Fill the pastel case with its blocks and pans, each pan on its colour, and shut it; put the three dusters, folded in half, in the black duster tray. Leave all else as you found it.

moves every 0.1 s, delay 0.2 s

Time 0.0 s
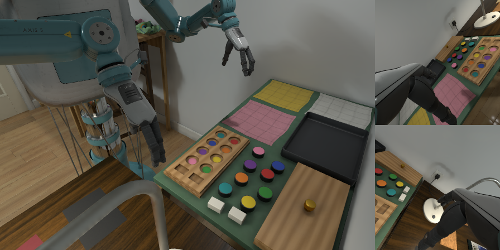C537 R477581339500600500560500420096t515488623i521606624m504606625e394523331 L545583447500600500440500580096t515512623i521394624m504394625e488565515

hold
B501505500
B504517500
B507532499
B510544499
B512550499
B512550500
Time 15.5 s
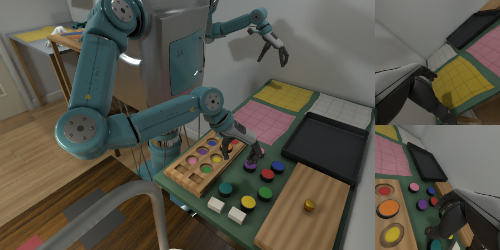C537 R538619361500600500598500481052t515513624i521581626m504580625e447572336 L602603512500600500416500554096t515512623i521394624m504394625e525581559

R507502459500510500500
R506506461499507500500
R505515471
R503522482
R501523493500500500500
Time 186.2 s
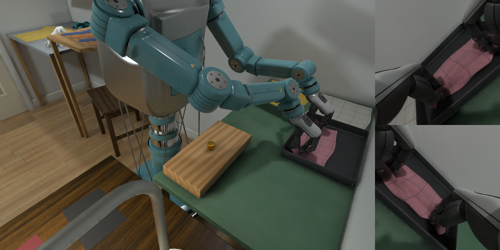C537 R599634391500600501579500438000t514539625i520553626m504553626e514569376 L625634422500600500423500564000t514462625i520448625m503449625e561593494

L501502501
hold
hold
L500503501
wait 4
R499501499 L500502501
R499499499 L500500501
R500497498 L501497501
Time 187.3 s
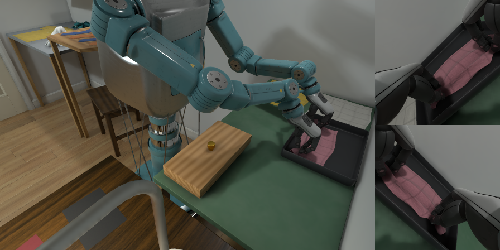C537 R599634391500600501579500438000t514540625i520553626m504553626e514569376 L625634422500600500423500564000t514462625i520448625m503449625e561593494

R500493498 L501494500t503476491
R500489498499500500500 L501490500
R501487498499500499500 L501488500499500499500
R503485497498500498500e502491493 L503485499
R503484496498500498500e503490492 L504484498498500498500
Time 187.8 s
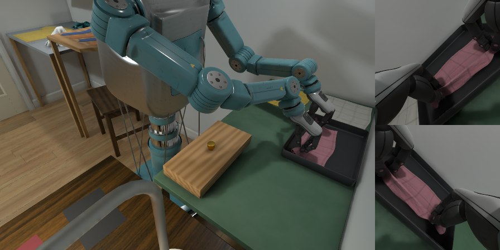C537 R599631391500600500579500438000t514540625i520553626m504553626e514568374 L625631422500600500424500564000t514462625i520448626m503449626e562593494

R504484495497500498500e502491493 L505483496497500497500
R504484496497500497500e501493495 L505483496497499496500
R505483496497500496500 L506483497497499496500
R505483495497500496500 L506483496497500496500
R505484495497500496500 L506483496497500496500
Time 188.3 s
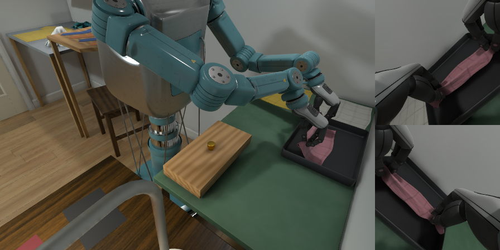C537 R601622389505600496579493439000t514540625i520553626m504553626e515564371 L627622420505600496423507564000t515462625i520447626m503450626e563592494

R505483495497500496500 L506483496497500496500
R505483495497500497500 L506483496497500496500
R505483495497500497500 L506483496497500496500
R505484495496500496500 L506483496497500496500
R505484495496500496500 L505483496497500496500
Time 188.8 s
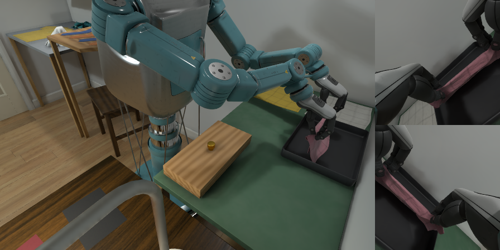C537 R604613386512599490578485439000t514540625i520553626m504553626e516561369 L631613418512599490424516563000t515462625i520447626m503450626e565590493

R504485496497500497500 L505485497497500496500
R504487497498500497500 L505487497498500497500
R503490497498500498500 L504489498498500498500
R503492497498500498500 L503491498498500498500
R502495499 L502494499
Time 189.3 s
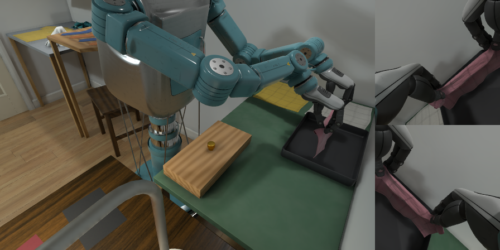C537 R607605384518597485577477440000t514540625i520553626m504553626e516558368 L633605415518597485425523562000t515462625i520447626m503450626e566589492

R501497499 L502497500
L501499500500500499500
hold
hold
hold
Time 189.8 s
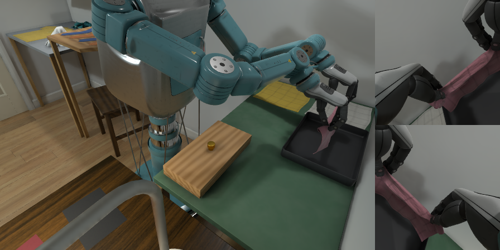C537 R608603383519597484576475440000t514540625i520553626m504553626e516558367 L634603415520597484426526562000t515461625i520447626m503450626e566589492

hold
hold
hold
hold
hold
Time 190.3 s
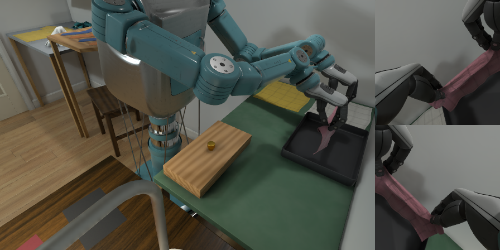C537 R608603383519597484576475440000t514540625i520553626m504553626e516558367 L634603415520597484426526562000t515461625i520447626m503450626e566589492

hold
hold
hold
hold
hold
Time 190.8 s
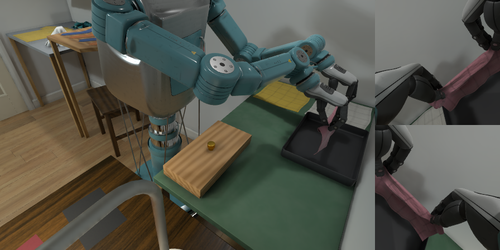C537 R608603383519597484576475440000t514540625i520553626m504553626e516558367 L634603415520597484426526562000t515461625i520447626m503450626e566589492

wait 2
R502501499499500499500 L503500499499500499500
R504502497498500498500 L505501497
R508504494497500497500 L509503493498500497500
R511505491496500496500e502499504 L512504490496500495500
R513505490496499494500 L513505489495500494500
R515505489496499494500 L514505489495500494500
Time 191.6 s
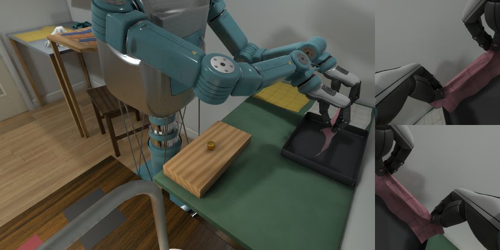C537 R611604381523595480575469442000t514540625i520553626m504553626e517558369 L637604412524595480427531561000t515461625i520447626m503450626e566589490

R515506489495500494500 L514506488495500494500
R515506489495500494500 L515506488495500494500
R513508490496500494500 L514507489496500494500
R512510491496499495500 L512509490496500495500
R511513492496499496500 L510513491497500496500e503497497
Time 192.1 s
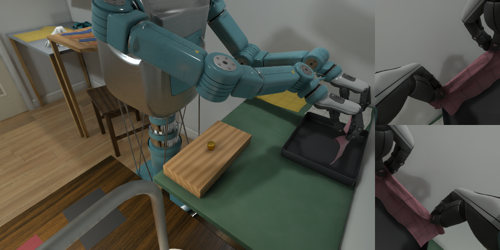C537 R619606374533590472571457445000t514540625i520553626m504553626e518559374 L645607405533590472431543558000t515461625i520447626m503450626e566588486

R509516494497500496500 L508515493497500497500e505496500
R505518497498500497500 L505516497498500497500
R500517500499500498500 L500516500
R495517504 L495517503499500499500
R493517506 L493517506
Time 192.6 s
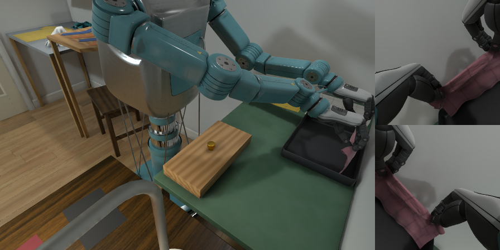C537 R623615371538587468569450447000t514540625i520553626m504553626e519563381 L649614402538587469433549556000t515461625i520447626m503450626e566588485

R491517508 L491517508
R490515508 L490515509
R488514509 L489514509
R488513509 L488513510
R487512510 L487511511
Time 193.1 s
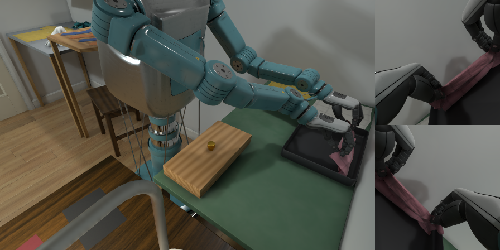C537 R618623375538587468569450447000t514540625i520553626m504553626e517568382 L644623406538587468434550555000t515461625i520447626m503450626e561593489

R487511511 L487511511
R486509511 L487510511
R486508512 L486508512
R486507511 L486507512
R487507510 L487506511
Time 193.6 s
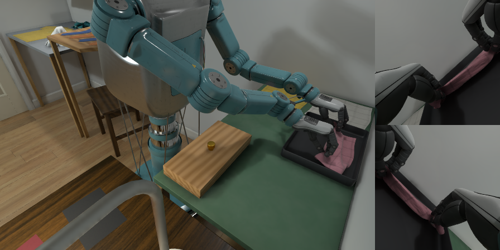C537 R611628381539587468569450447000t514540625i520553626m504553626e513573379 L637628412539586468434550556000t515461625i520447626m503450626e555598496

R490505508 L490505508
R494503505 L494503505
R497501502 L498501502
L499501501
hold
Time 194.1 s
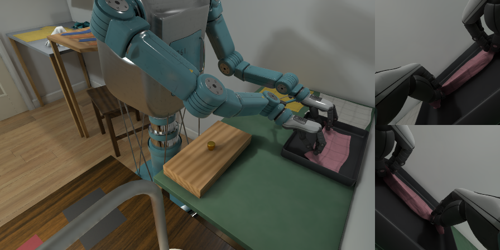C537 R606630385538587468569450447000t514540625i520553626m504553626e511575378 L632630416539587468434550555000t515461625i520447626m503450626e551600500

R500500500 L500500500
Rt503523491
Rt502515494i500491496m501498497 Lt502486494i500507497m501501498
Rt501498498i501506499m500508499 Lt501502498i501494499m501489499
Rt501486499i501516500m500515499 Lt500513499i501483500m501486500
Rt501483499i500517499m500515500 Lt500516500i501483500m500483500
hold
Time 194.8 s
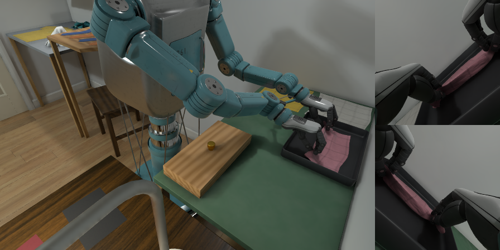C537 R606630385538587468569450447002t515539624i521555625m504557625e511575378 L632630416538587468434550556002t515461624i521445625m504444625e550600500

Rt500494500i500504499m500504500 Lt500506500i500496500m500494500
Lt500501500
Ri500499500 Li500501500
hold
hold
R500498500 L500498500500500501500
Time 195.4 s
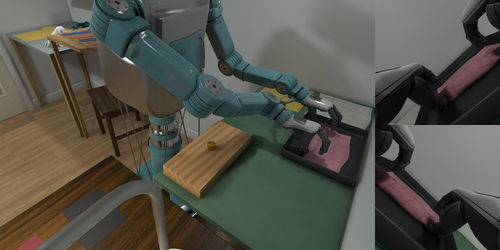C537 R606630385538587468569450447031t515524624i521569625m504570625e511575378 L632630416538587468434550556030t515476624i521431625m504431625e550600500

R500495500501500501500 L500495500501500501500
R500491500502500502500 L500490500502500502500
R500487500502500503500 L500487500503500504500
R500482500503500505500 L501482499504500505500
R502478499505500506500 L501478498505501506500
R503477497506500508500 L502477497506501507500
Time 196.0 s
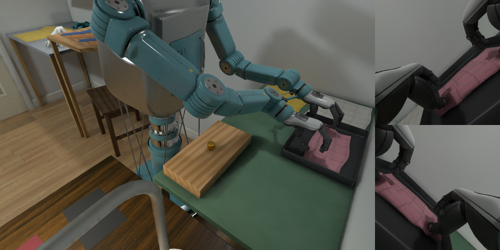C537 R606626385535589470570454446031t515524624i521569625m504570625e512573375 L632626416535589471431545557030t515476624i521431625m504431625e554598500

R505477496506500508500 L504477497507500508500
R505480497506500507500 L505480497506500508500
R504484497505500506500 L504484497505500506500
R502489498504500504500 L503489498503500504500
R501493499502500503500 L501493498502500503500
